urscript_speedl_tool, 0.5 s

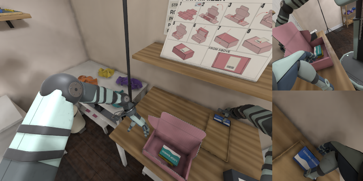R 616 630 416, 0 100 1, 62 -1 78, 68, tips 12 -1 105, 17 80 106, 3 80 106, -10 80 102. L 6 550 265, -10 94 -33, -96 -1 27, 81, tips 13 11 103, 17 -89 104, 3 -89 105, -11 -90 102. Base. Head 0 42. Camera 1457, 0 67 74, 100 0 0

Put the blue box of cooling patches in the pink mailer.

speedl(in_tool([0.000, 0.004, 0.048, 0.00, 0.00, 0.00]), a=5) # right
rq_move(38) # right
set_thumb([0.000, 0.000, 0.000]) # right
set_index([0.000, 0.000, 0.000]) # right
set_middle([0.000, 0.000, 0.000]) # right
set_ring([0.000, 0.000, 0.000]) # right
speedl(in_tool([0.000, 0.000, 0.000, 0.00, 0.00, 0.00]), a=5) # left
rq_move(0) # left
set_thumb([0.000, 0.000, 0.000]) # left
set_index([0.000, 0.000, 0.000]) # left
set_middle([0.000, 0.000, 0.000]) # left
set_ring([0.000, 0.000, 0.000]) # left
set_base([0.000, 0.000, 0.000])
set_head([0.00, 0.00])
